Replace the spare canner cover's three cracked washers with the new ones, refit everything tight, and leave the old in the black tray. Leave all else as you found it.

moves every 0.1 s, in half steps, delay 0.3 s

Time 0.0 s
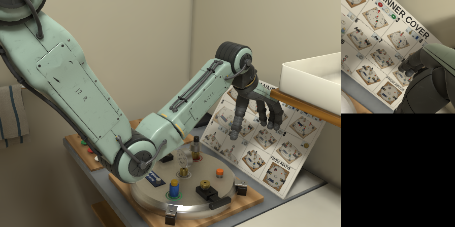C523 R560615495500600500579500562115t519487648i527625649m505626650r484626645e479596425

hold
R500496500
R500484500e500484500
R500468500e500466500
R500454500e500456500
R498446499e504454502
R500450500e504456502
R500458500e500458500
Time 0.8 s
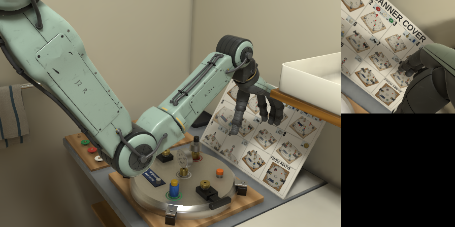C523 R560611495500600500579500562115t519487648i527625649m505626650r484626645e480593425

R500460500e500458500
R500458500e500458500
R500458500e500460500
R500462500e498462499
R500474500e496464495
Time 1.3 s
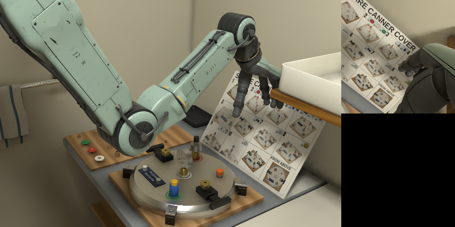C523 R560596495500600500579500562115t519487648i527625649m505626650r484626645e480580425

R500488500e496478495
hold
hold
hold
hold
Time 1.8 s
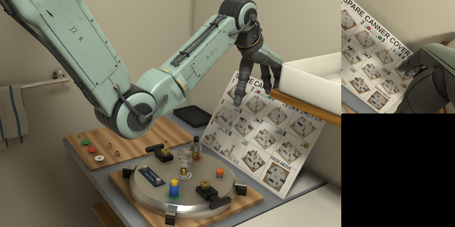C523 R560589495500600500579500562115t519487648i527625649m505626650r484626645e479571425

hold
R501500498
R502500496
B500500501
B500500502
R502500501 B499500503
R504500497 B499500504
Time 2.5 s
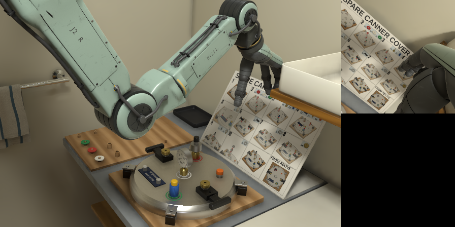C523 R560589495500600500579500562115t519487648i527625649m505626650r484626645e479571425

R505498496500502500500 B499500504
R505498496 B500500504
R507500495 B499500505
R508500493500502500500 B499500506
R508500493 B499500506
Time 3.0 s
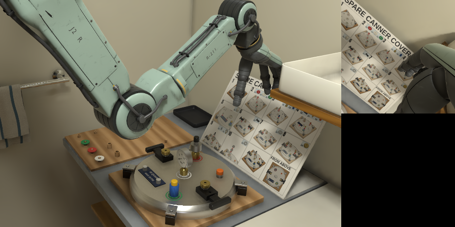C523 R559589496500600500578500562115t519487648i527625649m505626650r484626645e479571425

R509498491500502500500 B499500506
R512500490500502500500 B499500507
R513500489500502500500 B499500508
R513500489500504500500 B499500508
R514498487 B498500508
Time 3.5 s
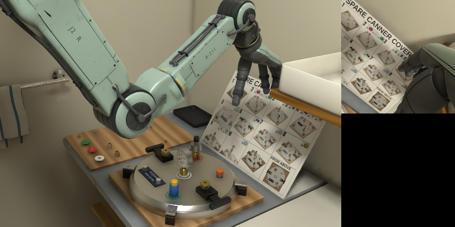C523 R559589497500600500578500563115t519487648i527625649m505626650r484626645e479571425

R515498488500502500500 B498500509
R515500485500504500500 B499500510
R516500486 B499500510
R519500485500504500500 B498500511
R520500483500504500500 B498500511
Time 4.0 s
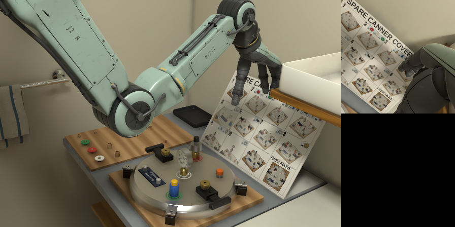C523 R558589497500600500578500563115t519487648i527625649m505626650r484626645e478570426

R519500481500504500500 B498500512
R519498481500504500500 B498500512
R522498480498506499500 B498500513
R524500481498506499500 B498500513
R524502481500504500500 B497500514
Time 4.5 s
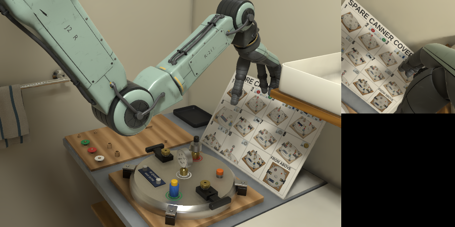C523 R558590498499600500577500563115t519487648i527625649m505626650r484626645e478570426

R523500478501504498500 B497500514
R524498476501506498500 B498500514
R527500476500506500500 B498500515
R528500476500506500500 B497500516
R528500476500506500500 B497500516
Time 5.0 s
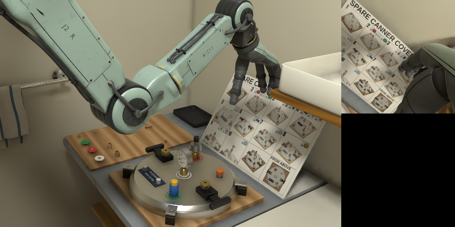C523 R557590499500600500577500564115t519487648i527625649m505626650r484626645e477569427

R529498475500506500500 B497500516
R530498473500506500500 B497500517
R531500471500508500500 B497500517
R531500471500508500500 B498500517
R533500472498506499500 B497500518
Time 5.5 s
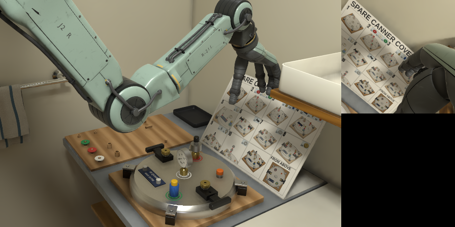C523 R557589499500600500577500564115t519487648i527625649m505626650r484626645e476568427

R533500472498506499500 B497500519
R531500471500508500500 B497500519
R533500468501508498500 B497500519
R535500469500508500500 B496500519
R536500470500508500500 B496500520
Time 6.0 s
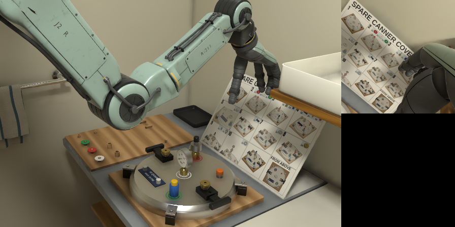C523 R557589499500600500577500564115t519487648i527625649m505626650r484626645e475567427

R536498470500508500500 B497500521
R537500468498508499500 B497500521
R538500466498508499500 B497500521
R539500464501508498500 B496500521
R539500464501508498500 B496500521
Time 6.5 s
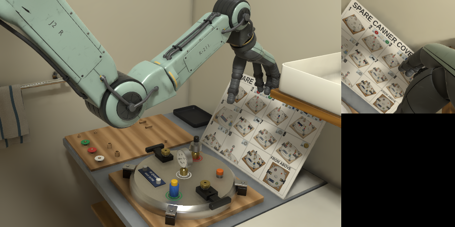C523 R556590500499600500577500564115t519487648i527625649m505626650r484626645e474566428

R539500464500508500500 B496500522
R539498464500508500500 B497500522
R541500465500508500500 B497500522
R541500465500508500500 B496500522
R542500463498510499500 B496500523
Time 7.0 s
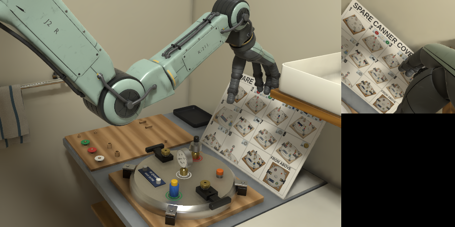C523 R555589500500600500576500565115t519487648i527625649m505626650r484626645e473565428

R540498462498510499500 B496500524
R540498462500508500500 B496500524
R543500462501508498500 B496500523
R546500461501510498500 B496500523
R546500461500510500500 B496500524
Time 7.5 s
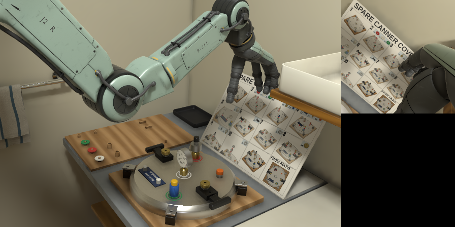C523 R555589501500600500576501565115t519487648i527625649m505626650r484626645e473563428

R543500462500510500500 B496500525
R543500462498510499500 B496500524
R544500460498510499500 B496500524
R547500459500510500500 B496500525
R547498459500510500500 B496500525
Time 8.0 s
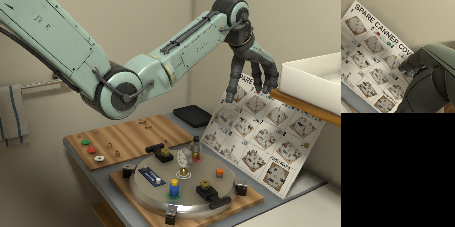C523 R555589501500600500576500565115t519487648i527625649m505626650r484626645e472562428

R546498461500510500500 B495500525
R547500459501510498500 B495500525
R545500458501510498500 B496500525
R547500459498510499500 B496500525
R548500460498510499500 B496500525
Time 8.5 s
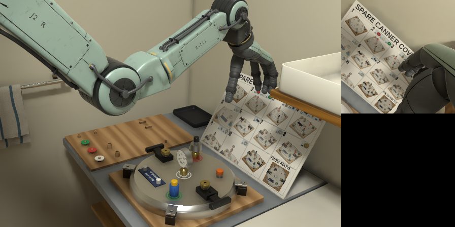C523 R554589502499600500576501565115t519487648i527625649m505626650r484626645e471559427

R548500460500510500500 B496500525
R547500457500510500500 B496500525
R546498456500510500500 B495500525
R546498456501510498500 B495500526
R547500459501510498500 B496500526
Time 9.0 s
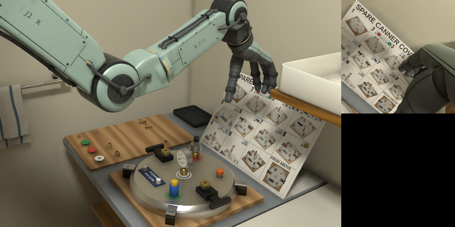C523 R554590502500600500576500565115t519487648i527625649m505626650r484626645e471557427

R546500461498510499500 B496500526
R549500458498510499500 B496500525
R550500456500510500500 B496500525
R548500455500510500500 B496500525
R546498456500510500500 B495500525
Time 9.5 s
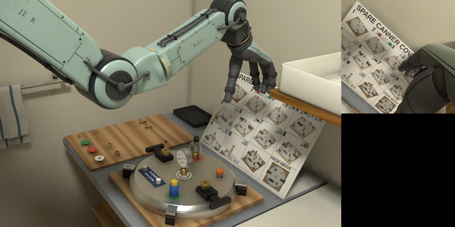C523 R554589502500600500576500565115t519487648i527625649m505626650r484626645e470555426

R545498458500510500500 B495500525
R547498459501510498500 B496500525
R546500461499510497500 B496500525
R547502459498510499500 B496500525
R547500459500510500500 B496500525
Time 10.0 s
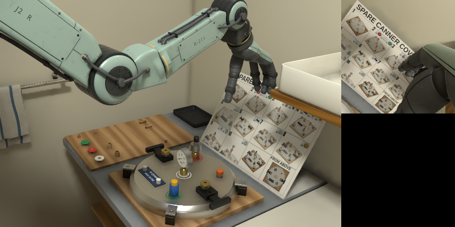C523 R554589501499600500576500565115t519487648i527625649m505626650r484626645e470553425

R547498459500510500500 B496500525
R547498457500510500500 B496500524
R547500459500510500500 B496500524
R547502459500510500500 B496500524
R546498461499510497500 B496500524
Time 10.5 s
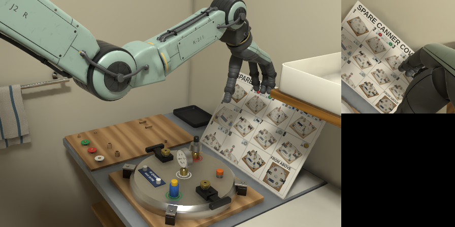C523 R554589502500600500576500565115t519487648i527625649m505626650r484626645e469551425

R544498460499510497500 B496500524
R544498460500510500500 B496500524
R544500460500510500500 B496500523
R544500460500510500500 B496500523
R545500463500508500500 B496500523
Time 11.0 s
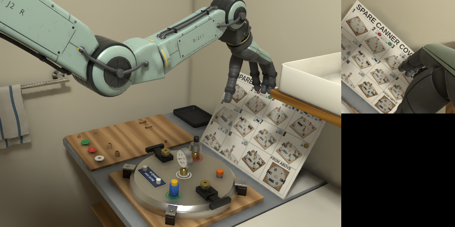C523 R554589502500600500576500565115t519487648i527625649m505626650r484626645e469548424

R545500463500508500500 B496500523
R543500462500510500500 B496500522
R541500461501510498500 B496500522
R540498462499508497500 B496500522
R540500462498508499500 B496500522
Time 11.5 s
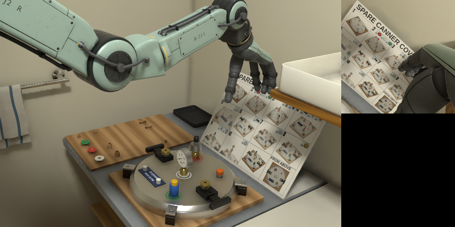C523 R554590502499600500576500565115t519487648i527625649m505626650r484626645e470546423

R541498465500510500500 B497500521
R542500463500510500500 B497500520
R541500465500508500500 B497500520
R538500466500508500500 B496500520
R537498465500508500500 B496500520
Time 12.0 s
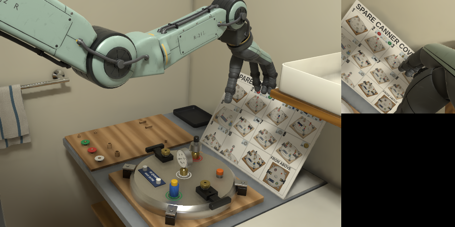C523 R554590501500600500576500565115t519487648i527625649m505626650r484626645e470544422

R537498465500508500500 B497500520
R538500466500508500500 B497500519
R535500469501508498500 B497500518
R536500467499508497500 B497500518
R535500469498508499500 B497500518
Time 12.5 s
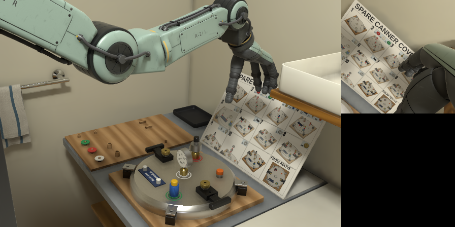C523 R554589501499600500576500565115t519487648i527625649m505626650r484626645e470541421

R535498469500508500500 B497500518
R534500470500506500500 B497500517
R533500472500506500500 B497500517
R532498469500506500500 B497500516
R531498471500506500500 B497500516
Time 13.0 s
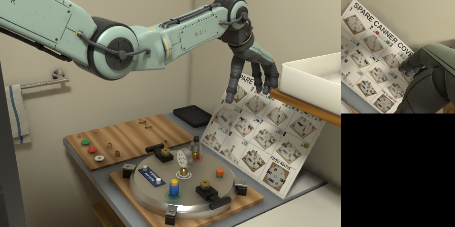C523 R555589500500600500577500564115t519487648i527625649m505626650r484626645e471539420

R531500471500508500500 B497500515
R530500473500508500500 B498500515
R527500474501506498500 B498500515
R527498476499506497500 B498500514
R527500476498506499500 B497500513
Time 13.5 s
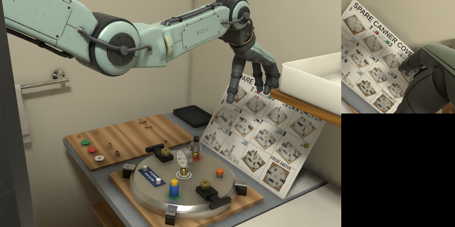C523 R555589500499600500577500564115t519487648i527625649m505626650r484626645e472537419

R528498476500506500500 B498500513
R527500476 B498500513
R523500478500504500500 B498500512
R522500480500506500500 B498500511
R523500478500506500500 B498500511
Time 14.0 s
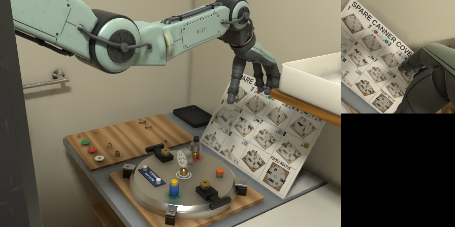C523 R556589499500600500577500564115t519487648i527625649m505626650r484626645e472536419

R522500480500504500500 B498500510
R521498482500504500500 B498500510
R518498483500504500500 B499500510
R518500483500504500500 B499500509
R517500484500504500500 B498500508
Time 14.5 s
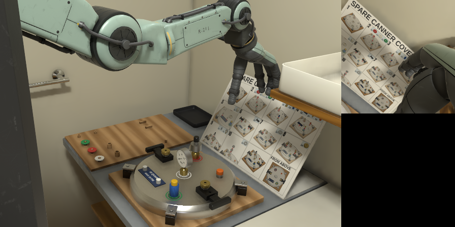C523 R556590499500600500577500564115t519487648i527625649m505626650r484626645e473534418

R517498484500504500500 B498500508
R517498484500504500500 B499500508
R515500485 B499500507
R514500487500502500500 B499500506
R513500489500504500500 B499500505
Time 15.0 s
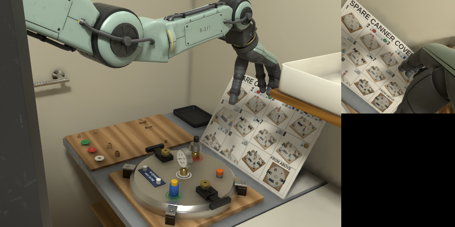C523 R557589498500600500577500563115t519487648i527625649m505626650r484626645e473533418

R511500488 B499500505
R510500489 B499500505
R509500491501502498500 B499500504
R508498493 B500500503
R506500492500502500500 B500500503
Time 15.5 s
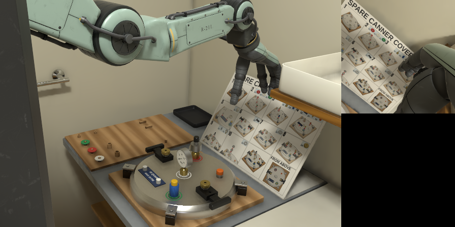C523 R558589498499600500578500563115t519487648i527625649m505626650r484626645e474532417

R506500494
R505500496 B499500502
R506498494500502500500
R506498494
R506500494
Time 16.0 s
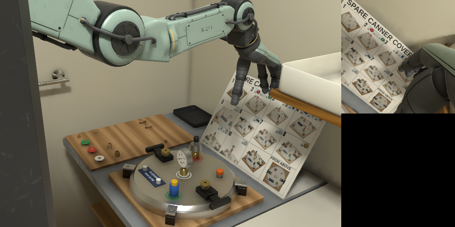C523 R558589497500600500578500563115t519487648i527625649m505626650r484626645e474532417

R504500493 B501500499
R504500493
R503500495 B502500498
B502500498
R501500498 B503500497
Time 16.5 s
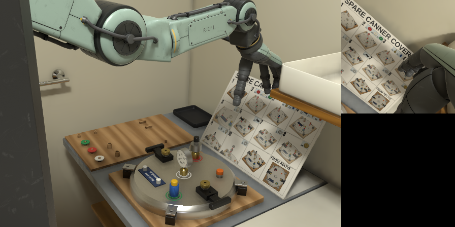C523 R559589496500600500578500562115t519487648i527625649m505626650r484626645e474532416

B503500496
B503500496
B504500496
R497498501500498500500 B505500495
B505500494
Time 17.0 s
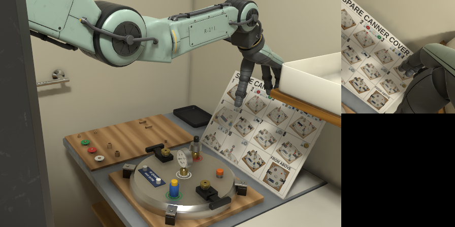C523 R560590495500600500579500561115t519487648i527625649m505626650r484626645e474532416

R496500503500498500500 B505500494
R496500503500498500500 B506500494
R496500503500498500500 B506500493
R496500503500496500500 B507500492
B507500492
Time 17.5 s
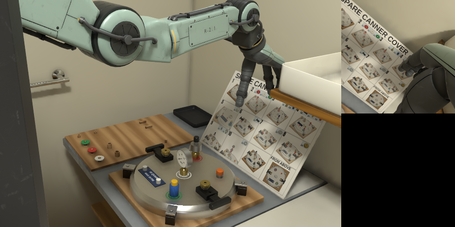C523 R561589494500600500579500561115t519487648i527625649m505626650r484626645e474532417

R496498503500498500500 B508500492
R495500504500496500500 B508500491
R494500506 B509500491
R495500504500498500500 B509500490
R493498505500496500500 B510500490
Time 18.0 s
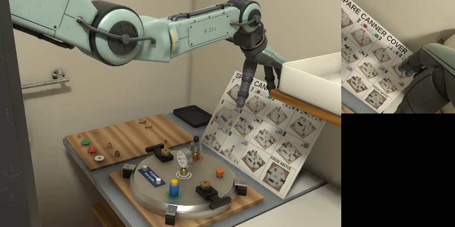C523 R562589493500600500579500561115t519487648i527625649m505626650r484626645e473532418

R494500503500496500500 B510500489
R493500505500496500500 B510500489
R493500505500496500500 B511500488
R493500505500496500500 B511500488
R493500505500496500500 B512500488
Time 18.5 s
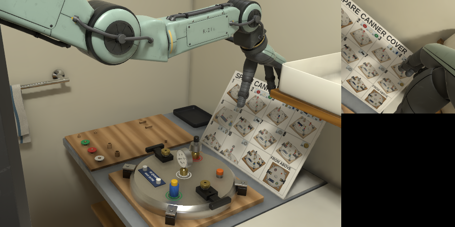C523 R562589493500600500580500561115t519487648i527625649m505626650r484626645e472532420

R492498507500494500500 B512500488
R492498507500494500500 B512500487
R492500507500496500500 B512500486
R493500505500496500500 B513500486
R492498507500494500500 B514500485
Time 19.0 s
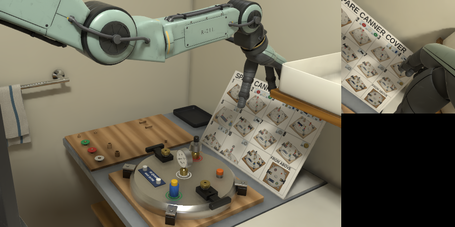C523 R562589493500600500580500560115t519487648i527625649m505626650r484626645e470533422

R491498509500494500500 B514500485
R490500511500494500500 B514500485
R488500510500494500500 B514500485
R489500508500494500500 B515500484
R491500509500494500500 B515500484
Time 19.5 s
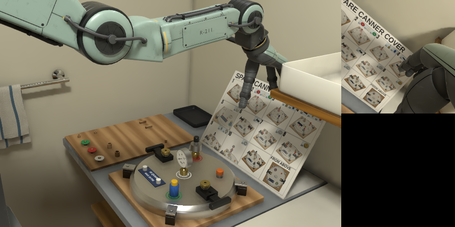C523 R563589492500600500580500560115t519487648i527625649m505626650r484626645e468533425

R490500511500494500500 B515500484
R488500510500494500500 B515500483
R488500510500494500500 B516499483
R490500511500494500500 B516499483
R488500510500494500500 B516499484
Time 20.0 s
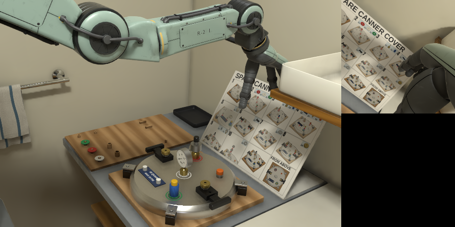C523 R563589491500600500580500560115t519487648i527625649m505626650r484626645e466534428

R487500511500492500500 B516499484
R487500511502492501500 B517499483
R487498511502494501500 B517499483
R487500511500494500500 B516499483
R486500513500494500500 B516499483
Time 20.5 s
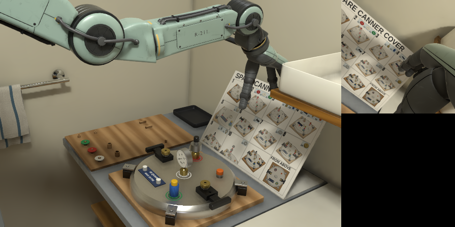C523 R563590491501600500580500560115t519487648i527625649m505626650r484626645e464536432

R487498511500492500500 B517499483
R487498511500492500500 B518499483
R486500513499494502500 B517500483
R486502513499494502500 B517500483
R487500511502494501500 B517499482
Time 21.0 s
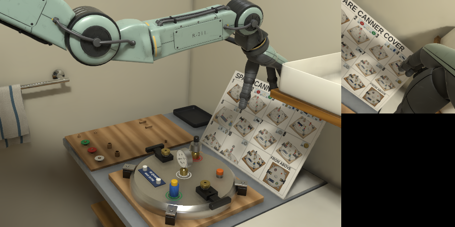C523 R563589491501600500580500560115t519487648i527625649m505626650r484626645e462537436

R488500505502494501500 B518499481
R489500508500492500500 B518499482
R486500513500492500500 B518499482
R485498515500494500500 B517499482
R486498513500494500500 B517499482
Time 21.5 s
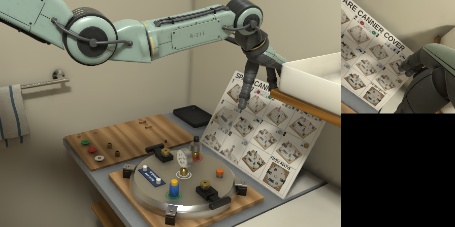C523 R562590490500600500580500560115t519487648i527625649m505626650r485627645e460539440

R486500513500492500500r499500500 B517499483
R486500513502492501500 B517499483
R486500513502494501500 B518499482
R486500513500494500500 B518499482
R486500513500492500500 B517500483
